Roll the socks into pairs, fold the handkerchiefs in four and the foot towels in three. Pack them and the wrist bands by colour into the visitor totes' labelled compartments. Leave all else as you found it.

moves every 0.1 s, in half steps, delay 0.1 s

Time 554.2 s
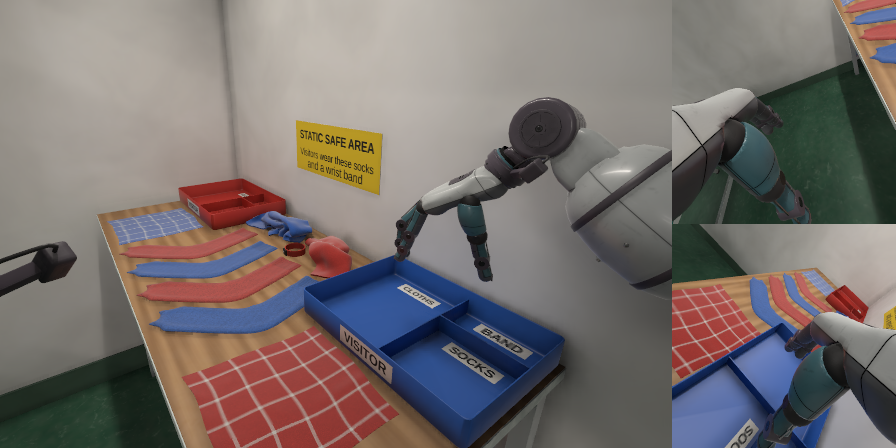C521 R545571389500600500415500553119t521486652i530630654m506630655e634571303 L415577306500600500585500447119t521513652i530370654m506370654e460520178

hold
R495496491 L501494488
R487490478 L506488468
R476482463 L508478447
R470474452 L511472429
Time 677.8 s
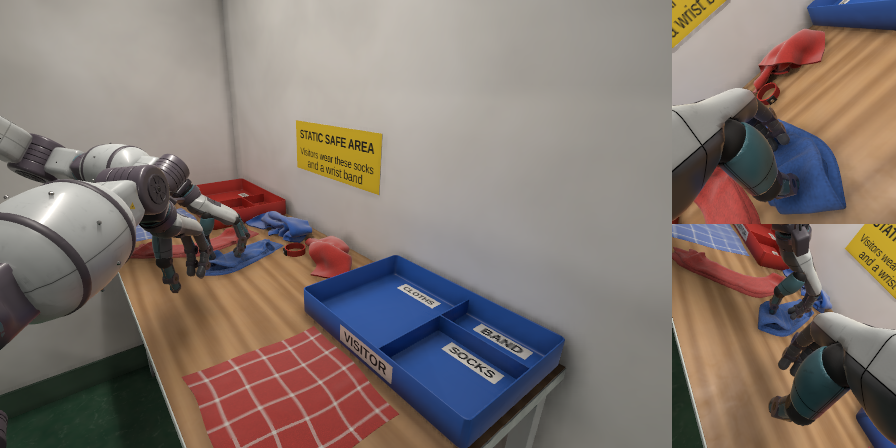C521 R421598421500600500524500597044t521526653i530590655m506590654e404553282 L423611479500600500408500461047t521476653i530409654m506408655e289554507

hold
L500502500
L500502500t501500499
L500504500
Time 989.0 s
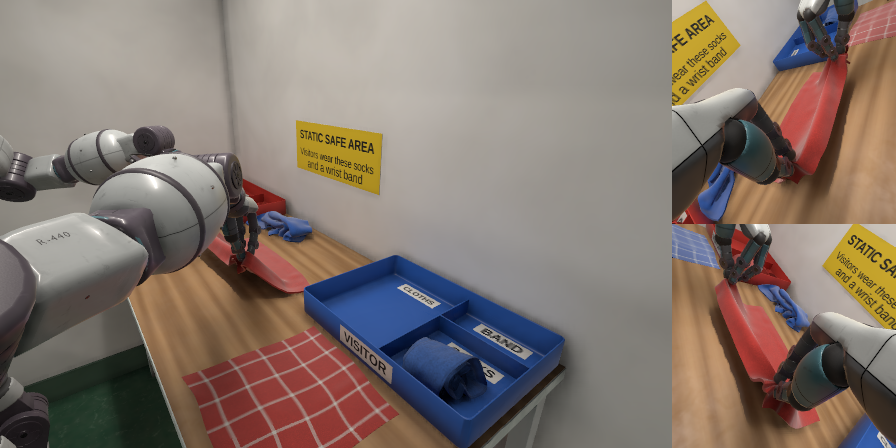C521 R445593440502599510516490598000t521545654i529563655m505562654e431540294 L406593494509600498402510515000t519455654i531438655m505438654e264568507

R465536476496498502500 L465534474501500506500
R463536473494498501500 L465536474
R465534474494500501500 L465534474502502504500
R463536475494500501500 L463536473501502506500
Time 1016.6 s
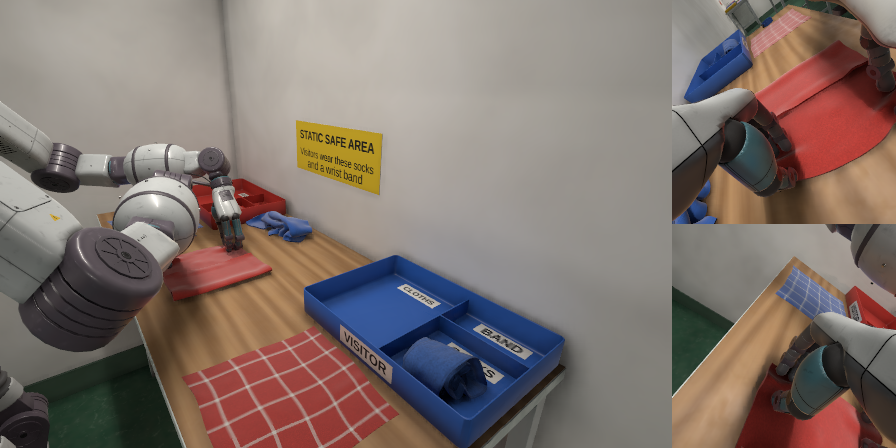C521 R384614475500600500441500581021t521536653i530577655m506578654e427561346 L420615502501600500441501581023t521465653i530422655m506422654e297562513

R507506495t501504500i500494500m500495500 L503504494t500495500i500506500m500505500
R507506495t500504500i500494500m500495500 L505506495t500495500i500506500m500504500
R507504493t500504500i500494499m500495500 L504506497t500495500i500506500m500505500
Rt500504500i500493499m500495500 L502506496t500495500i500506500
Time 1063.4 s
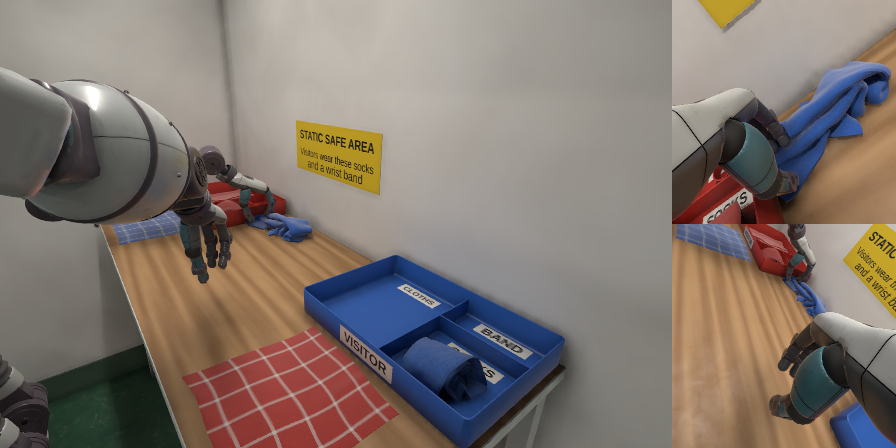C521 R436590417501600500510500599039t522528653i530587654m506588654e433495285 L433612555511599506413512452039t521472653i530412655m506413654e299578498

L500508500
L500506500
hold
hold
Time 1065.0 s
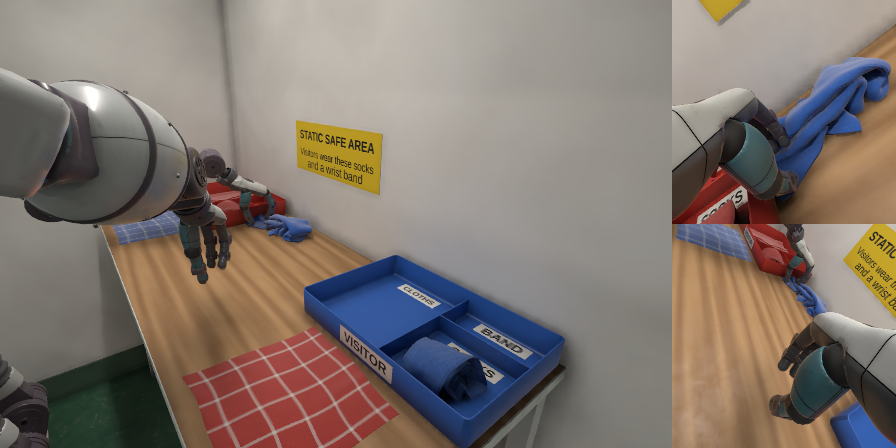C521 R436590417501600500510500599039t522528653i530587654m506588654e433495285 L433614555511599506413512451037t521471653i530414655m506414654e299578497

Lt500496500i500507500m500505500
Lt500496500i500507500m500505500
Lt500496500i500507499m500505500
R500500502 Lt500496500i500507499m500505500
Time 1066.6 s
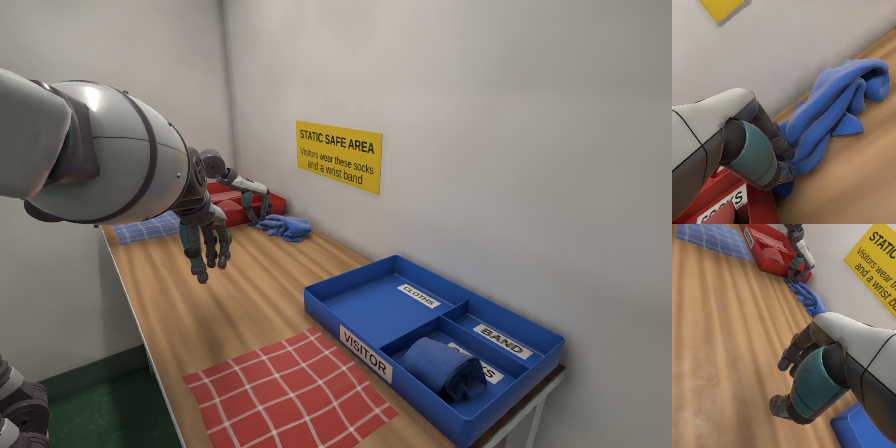C521 R435590417501600500510500599039t522528653i530587654m506588654e433495285 L433614555511599506414513451002t521458654i530438655m506435655e299578497

Lt504465486
Li495521490
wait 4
L500506502
hold
L500508502
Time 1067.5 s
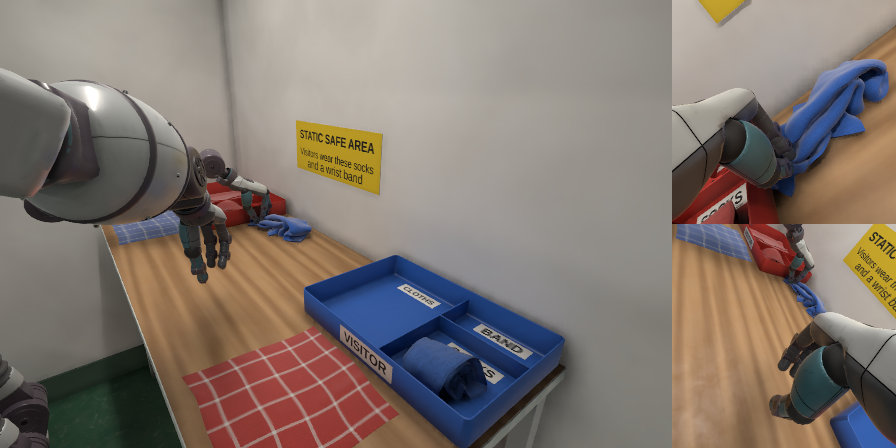C521 R435590417501600500510500599039t522528653i530587654m506588654e433495285 L433614555511599506413513452000t520455653i531439655m505436654e299578497

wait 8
L498494498
L497484494
L495474487502500502500
L494466483
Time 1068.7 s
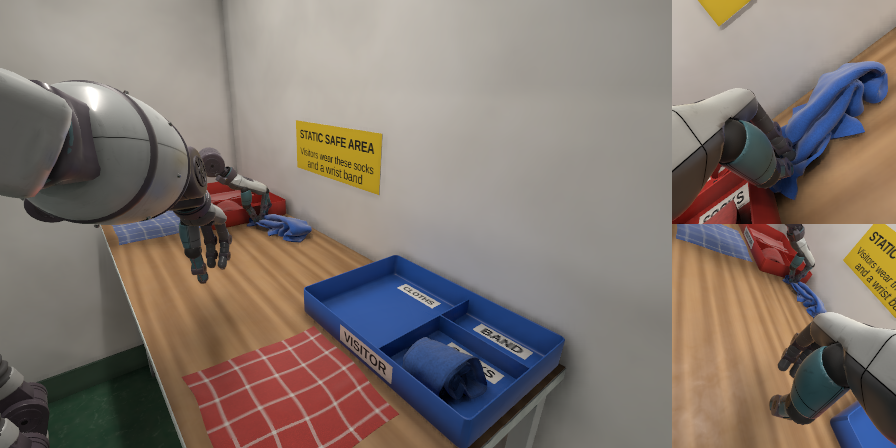C521 R436590418501600500510500599039t522528653i530587654m506588654e433495285 L432612554511599506413512451000t519455653i531439654m505436654e298578497

L495462475
L494464469500498500500
L494466467500496500500
L494468467500494502500
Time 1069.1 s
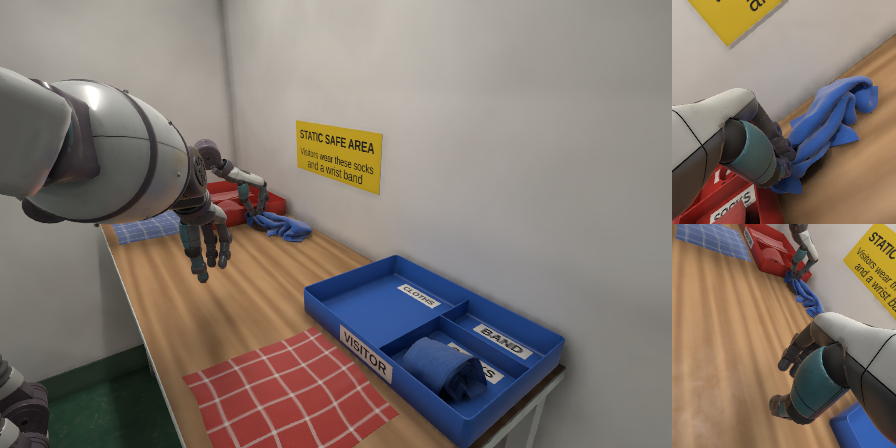C521 R436590418501600500510500599039t522528653i530587654m506588654e433495285 L431604549511599507414513451000t519455653i531439654m505436654e297579495

L496470469
L497474471498498500500
L496480479500498500500
L498486486
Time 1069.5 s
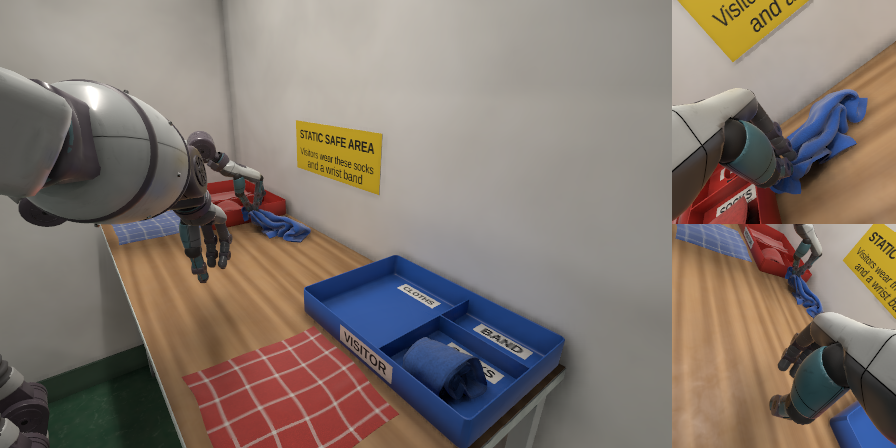C521 R436590418501600500510500599039t522528653i530587654m506588654e433495285 L430597543511599507415513448000t519455653i531439654m505436654e297581493

L499492492500498502500
hold
hold
hold
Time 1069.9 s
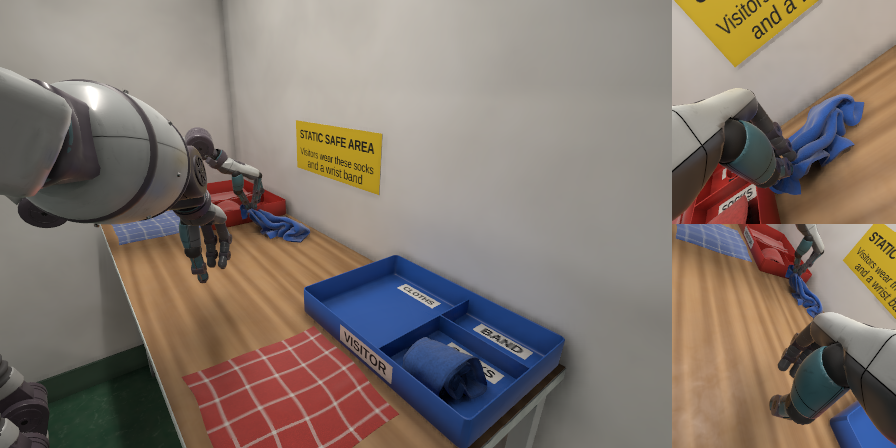C521 R436590418501600500510500599039t522528653i530587654m506588654e433495285 L430596541510599507416512447000t519455653i531440654m505436654e298581493

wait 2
L495490491
L492478479500498498500
L490466469500496498500
L488462462500496498500
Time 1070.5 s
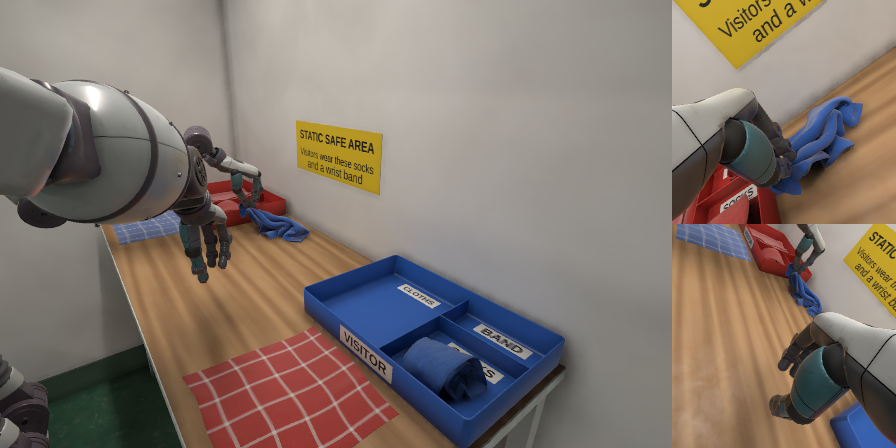C521 R436590418501600500510500599039t522528653i530587654m506588654e433495285 L429593539511599508416513447000t519455653i531440654m505436654e297582491

L487456460500494498500
L487454458500494498500
L487454456500494498500
L487458454
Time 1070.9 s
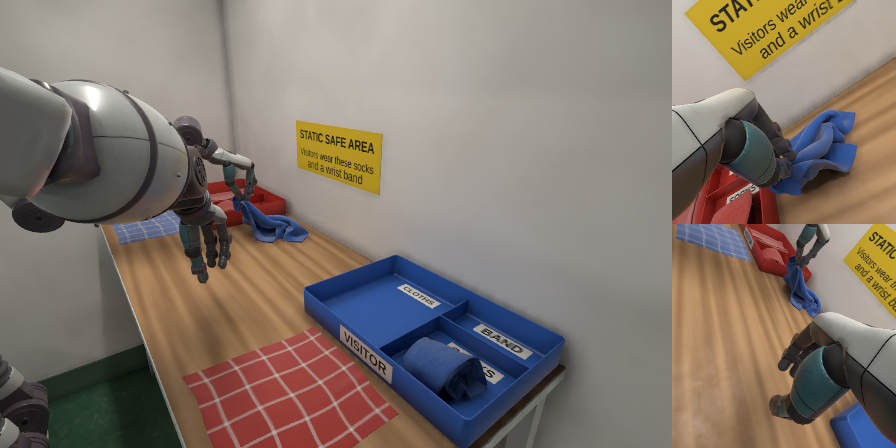C521 R436590418501600500510500599039t522528653i530587654m506588654e433495285 L426583530512599509419515444000t519455653i531440654m505436654e297583488

L486468448500496500500
L485476444500494500500
L485484440500494500500e492508483
L485488438500496500500e486504496
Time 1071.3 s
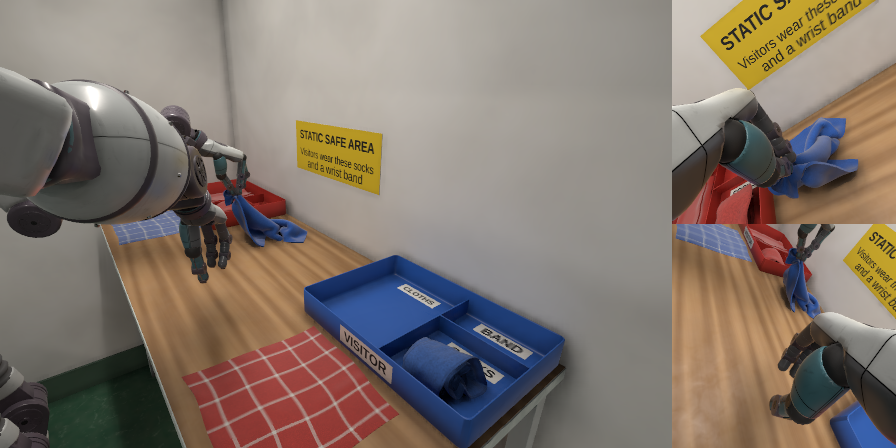C521 R436590418501600500510500599039t522528653i530587654m506588654e433495285 L423577519513599509421516441000t520452653i530445652m505435654e296585483

L483490438500496500500e483502504
L483494438500496500500e489506493
L487490444500496500500i498516492
L488492450500496500500
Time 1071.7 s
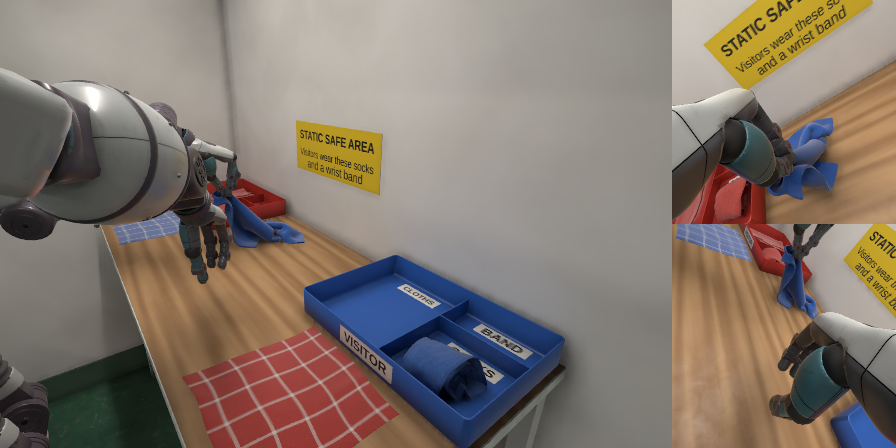C521 R436590418501600500510500599039t522528653i530587654m506588654e433495285 L419575506514598510423517438000t519452653i530444653m505435654e294587482

L491494461e499504490
L493498471500498502500e497498508
L495498487e499496512
L498500496
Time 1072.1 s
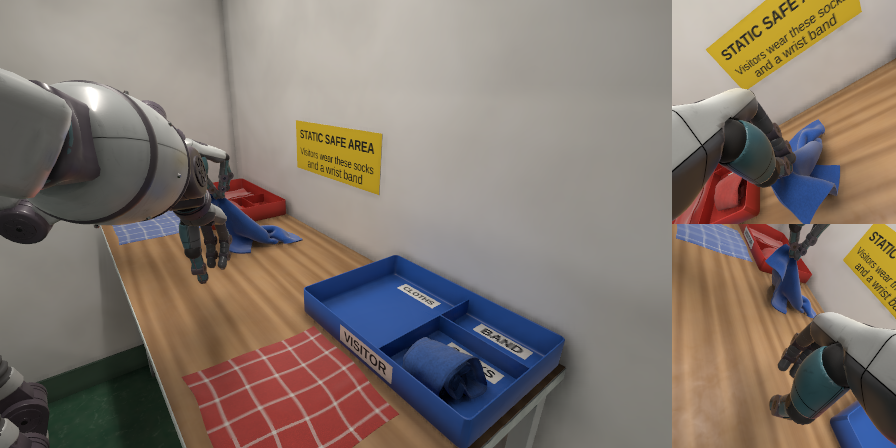C521 R436590417501600500510499599039t522528653i530587654m506588654e433495285 L418574499513598511425517437000t519452653i530444653m505435654e293587481

hold
hold
hold
hold
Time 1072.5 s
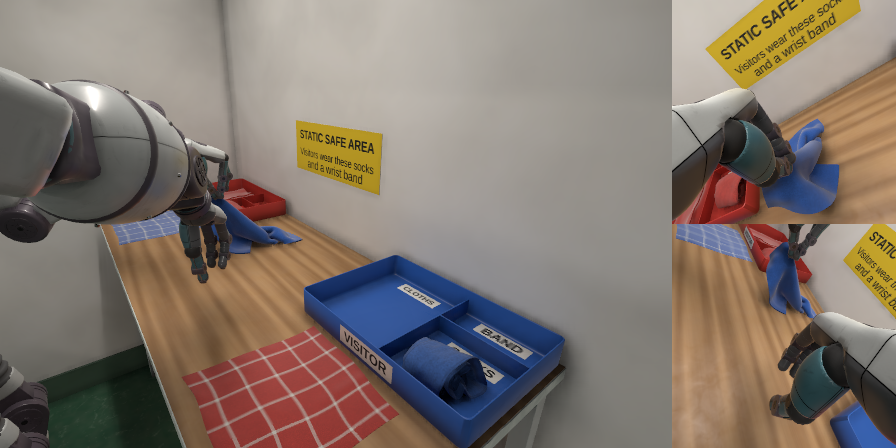C521 R436590418501600500510500599039t522528653i530587654m506588654e433495285 L418574499513599511424517437000t519452653i530444653m505435654e293587481

hold
L502498500
hold
hold
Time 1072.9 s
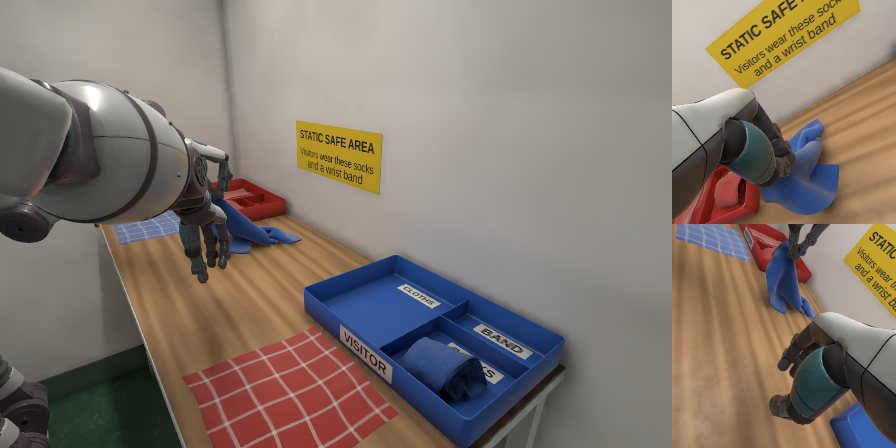C521 R436590418501600500510500599039t522528653i530587654m506588654e433495285 L418573499513599511424517437000t519452653i530444653m505435654e294587481

hold
hold
hold
hold
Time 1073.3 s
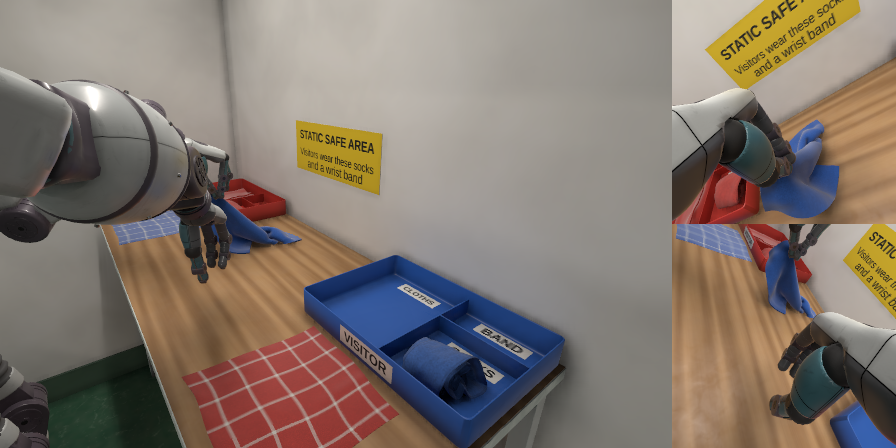C521 R436590418501600500510500599039t522528653i530587654m506588654e433495285 L418574499513599511424517437000t518452653i530444653m505435654e294587481

hold
hold
hold
hold
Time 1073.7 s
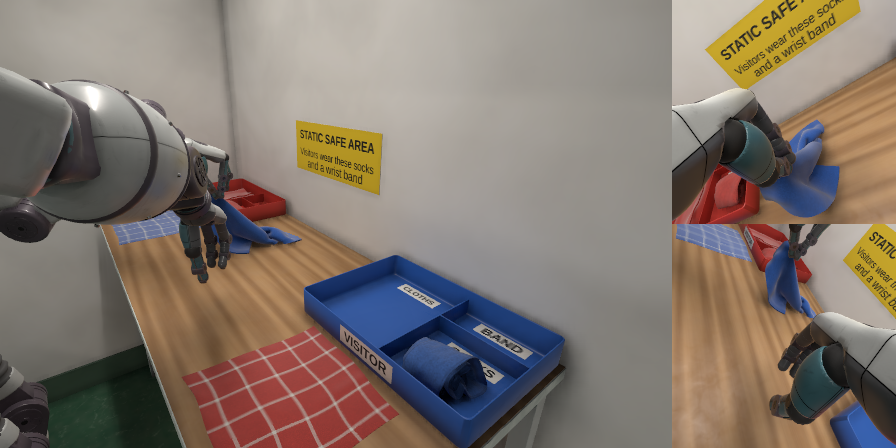C521 R436590418501600500510500599039t522528653i530587654m506588654e433495285 L418574499513599511424517437000t518452653i530444653m505435654e294587481

hold
hold
hold
hold
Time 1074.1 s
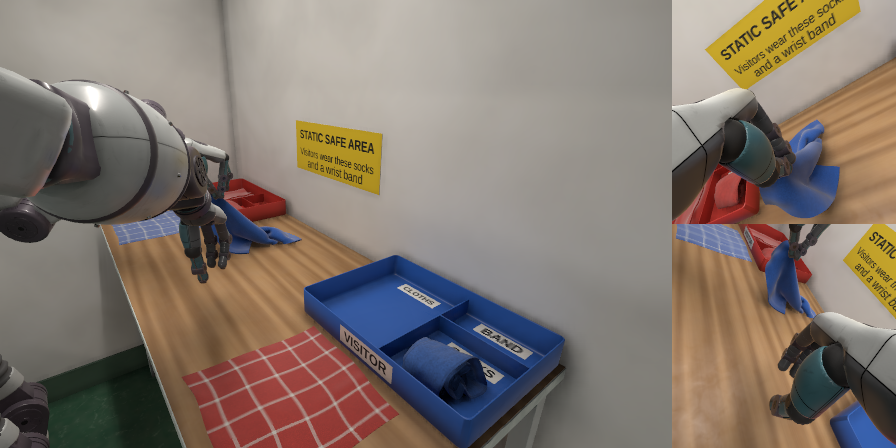C521 R436590418501600500510500599039t522528653i530587654m506588654e433495285 L418574499513599511424517437000t518452653i530444653m505435654e294587481

hold
hold
hold
hold
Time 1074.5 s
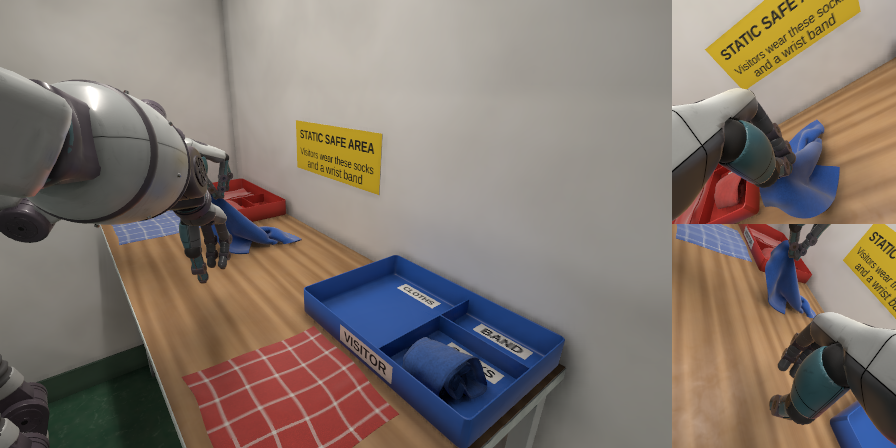C521 R436590418501600500510500599039t522528653i530587654m506588654e433495285 L418574499513599511424517437000t518452652i530444653m505435654e294587481

hold
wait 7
L498502500
L491506493
L482510486
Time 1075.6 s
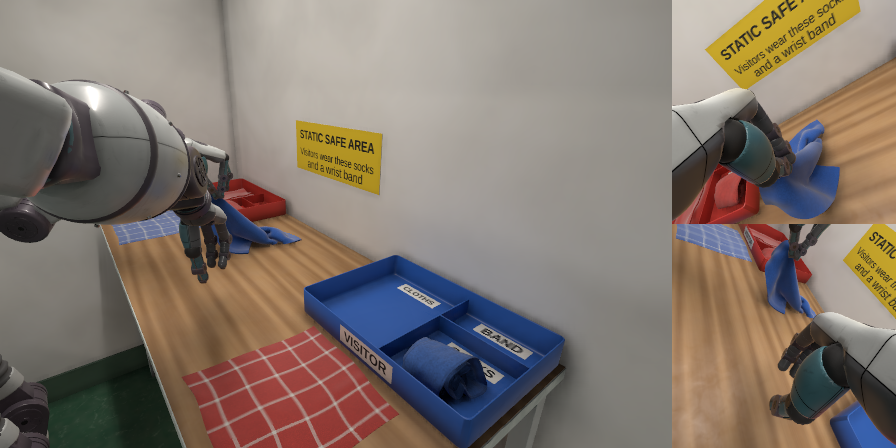C521 R436590418501600500510500599039t522528653i530587654m506588654e433495285 L417574499513599511424517437000t518452652i530444653m505435654e293587481

L474514481498500502500
L469518476498500504500
L463522473498500504500
L461524471498500504500
